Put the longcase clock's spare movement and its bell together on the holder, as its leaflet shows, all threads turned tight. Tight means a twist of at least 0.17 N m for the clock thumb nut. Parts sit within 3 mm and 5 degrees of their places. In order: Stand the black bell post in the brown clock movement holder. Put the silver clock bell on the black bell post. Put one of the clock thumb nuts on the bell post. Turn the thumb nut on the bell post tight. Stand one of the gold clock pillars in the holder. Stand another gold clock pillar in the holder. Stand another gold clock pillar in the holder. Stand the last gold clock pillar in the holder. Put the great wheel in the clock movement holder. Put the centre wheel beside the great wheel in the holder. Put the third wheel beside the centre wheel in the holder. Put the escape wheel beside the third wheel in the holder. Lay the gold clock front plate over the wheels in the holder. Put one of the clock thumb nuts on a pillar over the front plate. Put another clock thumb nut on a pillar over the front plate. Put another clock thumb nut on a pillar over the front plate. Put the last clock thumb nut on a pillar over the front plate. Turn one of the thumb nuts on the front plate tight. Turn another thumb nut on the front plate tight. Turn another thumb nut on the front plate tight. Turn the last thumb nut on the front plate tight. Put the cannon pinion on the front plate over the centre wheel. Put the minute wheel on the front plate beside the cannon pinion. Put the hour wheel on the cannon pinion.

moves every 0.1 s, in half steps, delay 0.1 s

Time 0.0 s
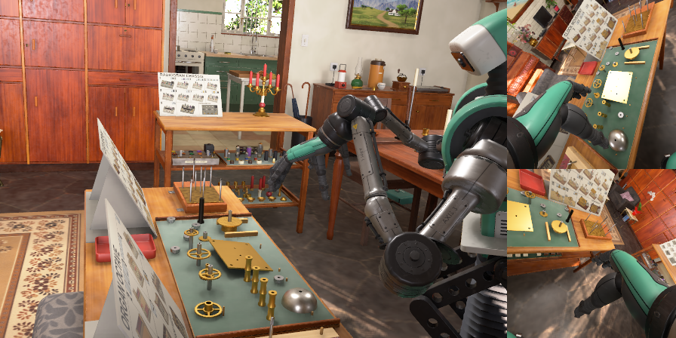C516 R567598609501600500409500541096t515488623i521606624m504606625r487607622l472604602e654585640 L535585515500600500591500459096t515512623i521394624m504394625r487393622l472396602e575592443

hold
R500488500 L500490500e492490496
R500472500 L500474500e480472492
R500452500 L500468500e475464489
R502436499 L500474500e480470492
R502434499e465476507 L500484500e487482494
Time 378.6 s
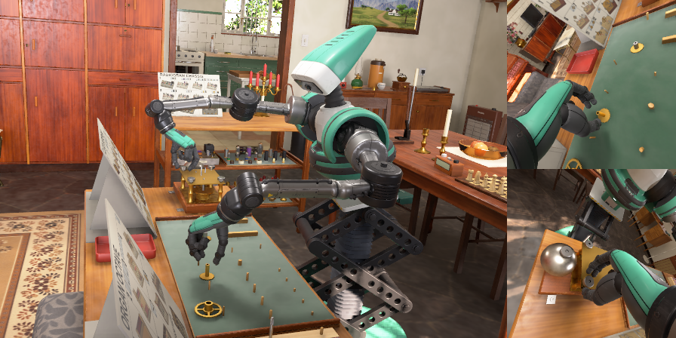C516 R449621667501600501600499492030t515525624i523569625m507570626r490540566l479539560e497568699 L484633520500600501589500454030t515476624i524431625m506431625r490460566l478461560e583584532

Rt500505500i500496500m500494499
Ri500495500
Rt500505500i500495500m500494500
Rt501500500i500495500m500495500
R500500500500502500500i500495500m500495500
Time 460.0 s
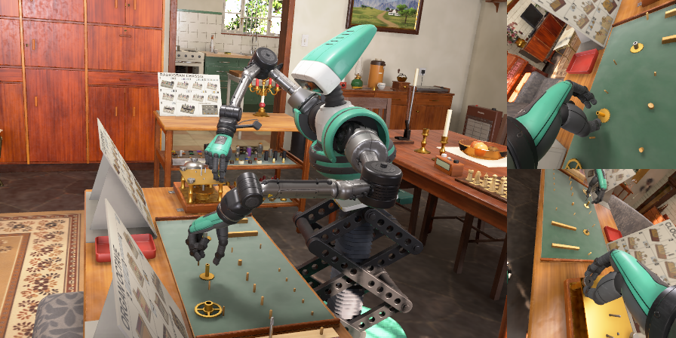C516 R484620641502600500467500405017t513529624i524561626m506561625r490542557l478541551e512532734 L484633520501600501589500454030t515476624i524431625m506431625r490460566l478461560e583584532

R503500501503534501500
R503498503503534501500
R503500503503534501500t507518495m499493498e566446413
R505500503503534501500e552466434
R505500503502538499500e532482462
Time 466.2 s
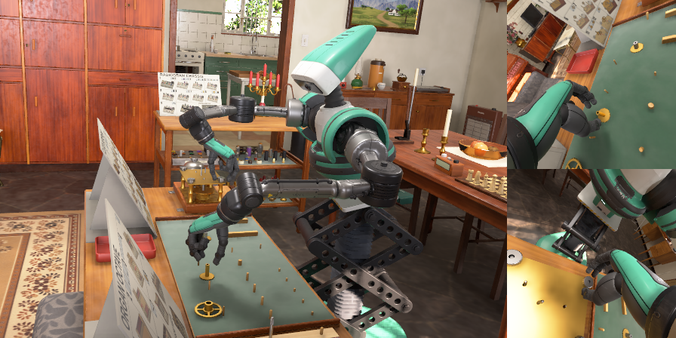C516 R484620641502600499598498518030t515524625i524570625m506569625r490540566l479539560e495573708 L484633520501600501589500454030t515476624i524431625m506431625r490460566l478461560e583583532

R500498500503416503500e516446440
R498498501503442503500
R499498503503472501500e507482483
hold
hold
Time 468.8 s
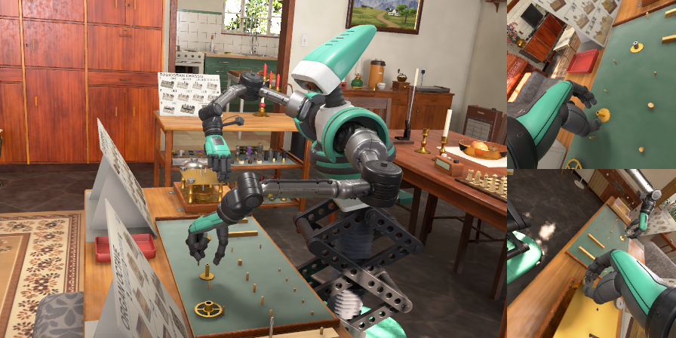C516 R484620641501600501519501402017t514529624i523561625m506561625r490541557l479540552e504551739 L484633520500600501589500454030t515476624i524431625m506431625r490460566l478461560e583583532

R504500501501590502500
R504500501500576500500r499501499l500501499e561368442
R503498501500556500500
R503498501501540502500
R503500501501532502500
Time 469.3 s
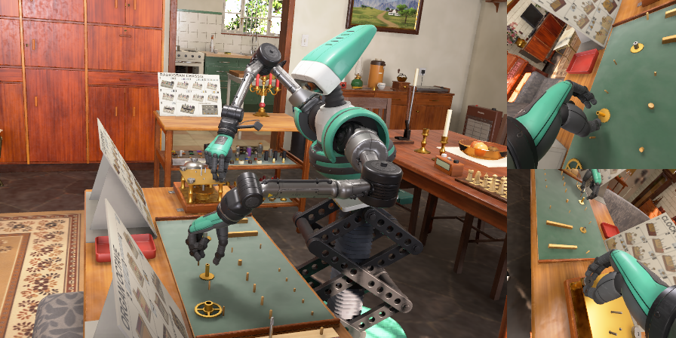C516 R484620641502600500459501409017t514529624i523561625m506561625r490542556l478541551e517524728 L484633520501600501589500454030t515476624i524431625m506431625r490460566l478461560e583583532

R503498501501530502500e560436419
R503498503503530501500e560448419
R503498503503532501500e553462430
R505500503503536501500e540476449
R505500503503542501500e517490475
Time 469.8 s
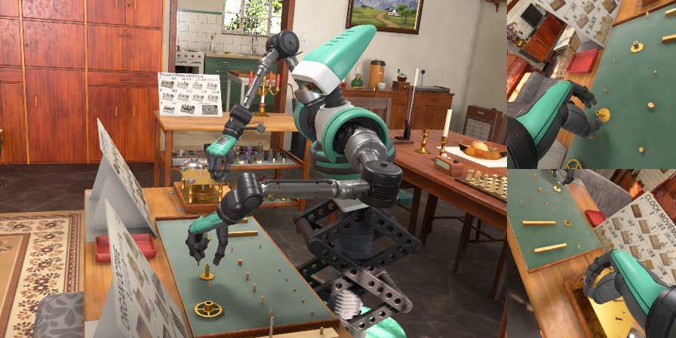C516 R484620641502600500434501425017t514530624i523561625m506561626r490542556l478541551e530512710 L484633520501600501589500454030t515476624i524431625m506431625r490460566l478461560e583583532

R503500501503548501500e496502499
R503500501501550502500m499490495r500501500e482510508
R503500501501556502500e473516507
R502500499502576499500e460528499
R502500499502598499500e443546485
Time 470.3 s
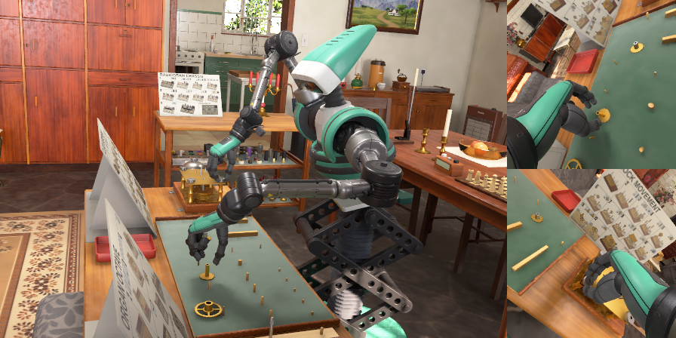C516 R484620641502600500406501467016t515530624i523562625m505561625r490543556l478541551e525515711 L484633520500600501589500454030t515476624i524431625m506431625r490460566l478461560e583583532

R504498501503608501500e431564474
R504498499503610501500e426578466
R504500499502610499500e433586455
R504498501502612499500
R504498499503612501500m500492496e463574445
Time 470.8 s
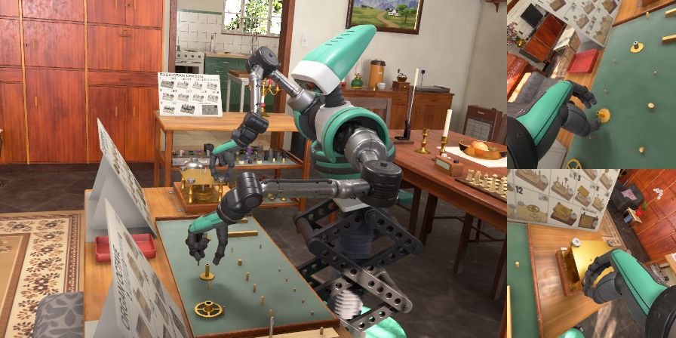C516 R484620641502600500415502552016t515530624i523562625m505560625r490543556l478541551e511530705 L484633520501600501589500454030t515476624i524431625m506431625r490460566l478461560e583583532

R503498497503610501500e453600459
R504498499502610499500e451620478
R503500501501604497500e481564468
R504502501503584497500e532468445
R502498499503562501500e561420436
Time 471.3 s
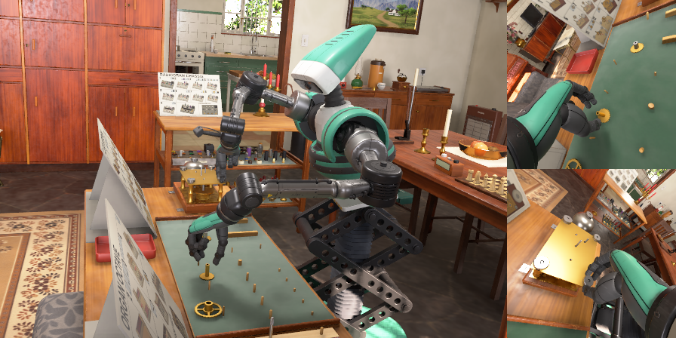C516 R484620641502600501493500600016t516530624i523562625m505560624r490543556l478541551e502551694 L484633520501600501589500454030t515476624i524431625m506431625r490460566l478461560e583583532

R500496500499538503500t500516495i499490497m501493498e550440454
R500498500498516501500
Rt500512497i499491498m500494498
Rt500510498i498492498
Rt500509498i498493498m500495498
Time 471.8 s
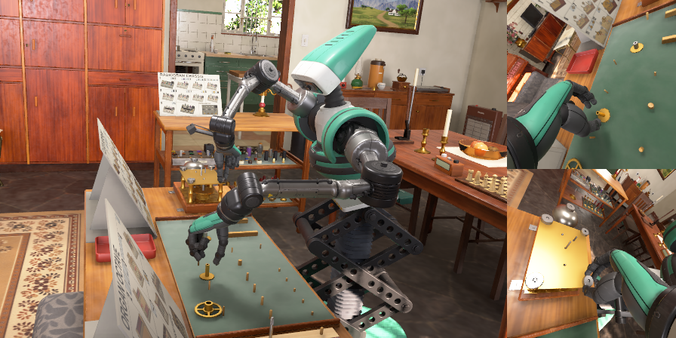C516 R484620641501600501517499599017t515529624i524562626m506561625r490543556l478541551e511540685 L484633520501600501589500454030t515476624i524431625m506431625r490460566l478461560e583583532

Rt500505499i499497499m500498499
Rt500501500i501500500m501500500
Rt500499500i501501500m500501500
R501500502500498500500i500502500m500502500
R501500502500482500500t500498500i500502500m500502500e491504511
R501498502500460500500t500496500i500504500m500504500e482510527
R501498502499432498500t500495500i500505500m500506500r500498503l500500503e469522546
R501500502499406498500t500498500i499504500r500499503l500499503e464528562
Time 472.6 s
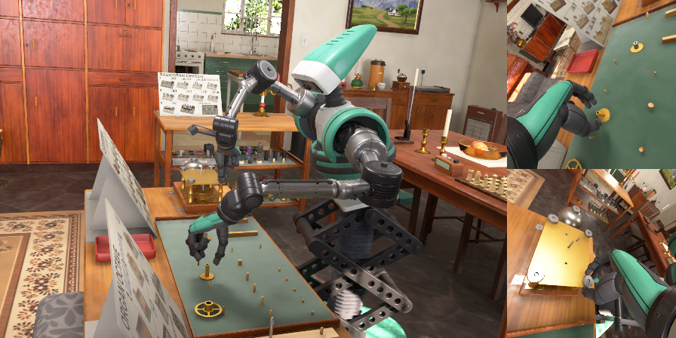C516 R484620641501600501503499600024t515526625i525565626m507564625r490543556l478541551e509541688 L484633520500600501589500454030t515476624i524431625m506431625r490460566l478461560e583583532

R500498500500394500500r500498506l501498506
R501498497499390503500r500499504l501499503e488492561
R501496497499390503500l500500503
R500500500500390500500r500500502l500500502
R501500502500390500500r500500502
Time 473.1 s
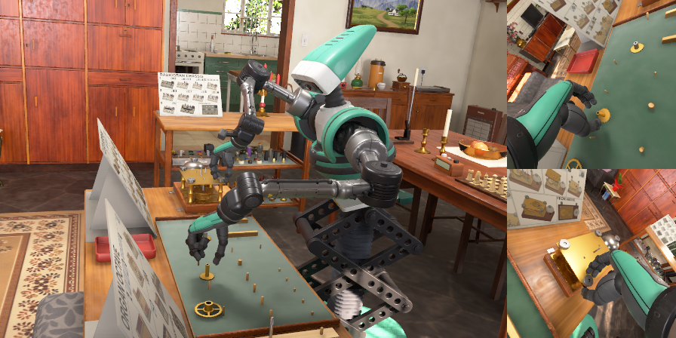C516 R484620641501600501422501563030t515524625i524569626m507569625r490541562l478540557e503542704 L484633520500600501589500454030t515476624i524431625m506431625r490460566l478461560e583583532

R501500502499390498500r500500502e503494600
R501500502497390499500r500500502l501500501
R501500502497390499500e510516608
R501500502498392501500
R499500503498394501500l500499501e515526584
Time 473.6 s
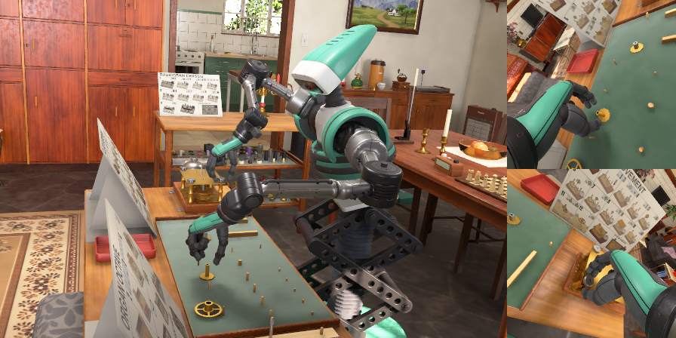C516 R484620641501600501408502460030t515524625i524569626m507569625r490541565l479540559e505544734 L484633520500600501589500454030t515476624i524431625m506431625r490460566l478461560e583583532

R498500501497402499500
R498500501497414499500
R498500501497420499500
R496500501499422496500e488562521
R496500499499420496500e478592511
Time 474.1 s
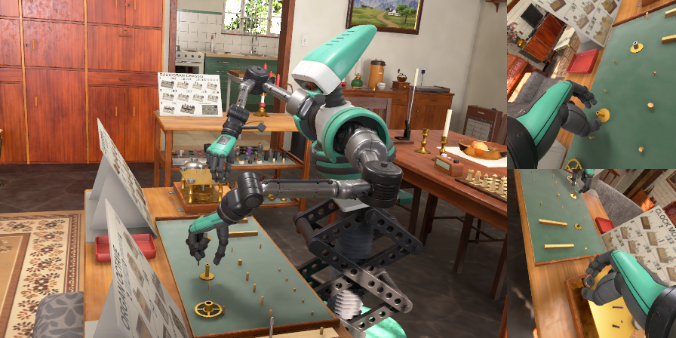C516 R485620641500600501461501408030t515524625i524569626m507569625r490541566l479539560e506550744 L484633520500600501589500454030t515476624i524431625m506431625r490460566l478461560e583583532

R498500501499416496500e475606495
R498500501499406498500e474594471
R500500500499396498500
R502502499499390498500
R499500498499390498500e474520408
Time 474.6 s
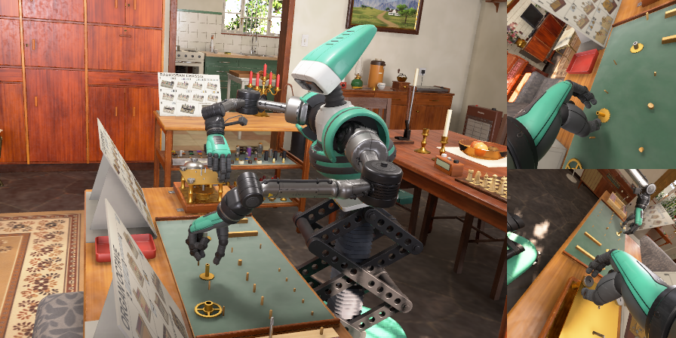C516 R484620642501600501539501408030t515524625i524569626m507569625r490541566l479539560e500572740 L484633520500600501589500454030t515476624i524431625m506431625r490460566l478461560e583583532

R499500498499388498500
R502500499500388500500e483492392
R502500499502388499500
R500500500503390501500e499480395
R501500497503390501500e510456402
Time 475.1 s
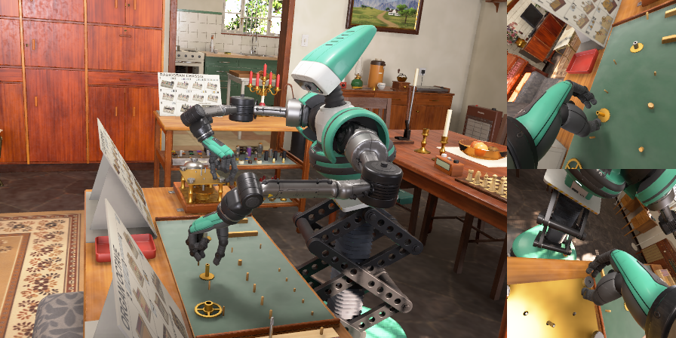C516 R484620641501600500599499483030t515524625i524569626m507569625r490541566l479539560e495574715 L484633520501600501589500454030t515476624i524431625m506431625r490460566l478461560e583583532

R502498499501394502500e515442417
R500496500501410502500e517444437
R499498503503434501500
R498500501503464503500e507480477
R498500501
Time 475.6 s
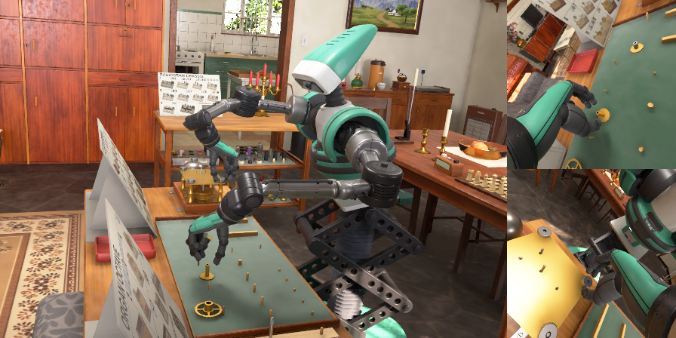C516 R484620641502600500579498562030t515524625i524569626m507569625r490541566l479539560e498564697 L484633520500600501589500454030t515476624i524431625m506431625r490460566l478461560e583583532

hold
hold
Rt500505500i500495500m500496500
Rt500506500i500494500m500495500
Rt500506500i500493500m500495500
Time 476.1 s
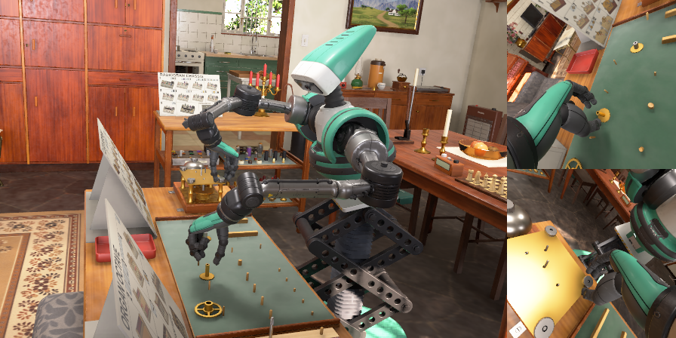C516 R484620641501600501575499566026t515526625i524567626m507567626r490541566l479539560e498563696 L484633520500600501589500454030t515476624i524431625m506431625r490460566l478461560e583583532

Rt500501500i500493500m500494500
R501498502500502500500i500493500m500494500
R501500502500506500500i500499499m500494500
R500500500500524500500t500508498i499496498m500499499l500500499
R499502498500548500500t501516496i499493497m499497497r500500498l501501498
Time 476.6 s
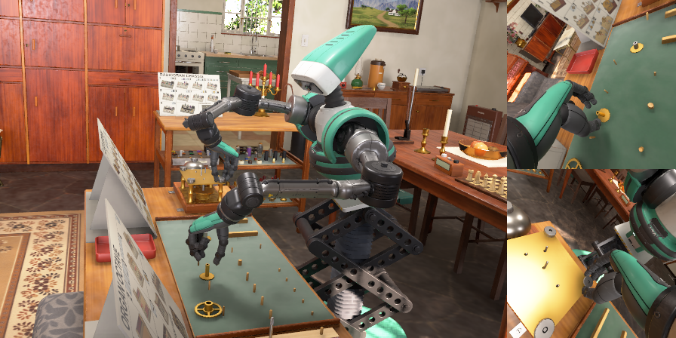C516 R484620641501600501576499565019t515526625i524561626m507561626r490541566l479539560e498563696 L484633520500600501589500454030t515476624i524431625m506431625r490460566l478461560e583583532

R500502500500576500500t502519494i498491497m499494496r500500497l501500497e491506543
R500500500500598500500t502515496i498492498m499494497r500500497l501501497
R501500502500608500500m500494498r500500497e492496585
R501500502498610501500t503516495i498490497m500493497r500500497l501500498
R501500502498612501500t503518495l500500498e503486606
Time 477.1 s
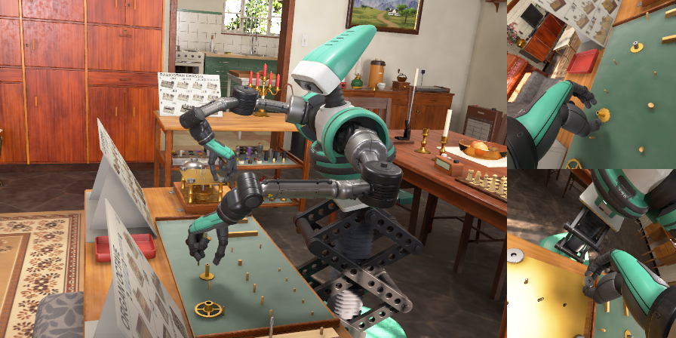C516 R484620641501600502600499501017t514529624i524561626m506561625r490541562l479540556e496564708 L484633520500600501589500454030t515476624i524431625m506431625r490460566l478461560e583583532

R501500502498612501500t503519495i498489497m500492497r500500497l500500498
R501500502498612501500l500500498e520474601
R501500502498610501500r500501497l500501498
R501500502498610501500e535446575
R501500502498610501500
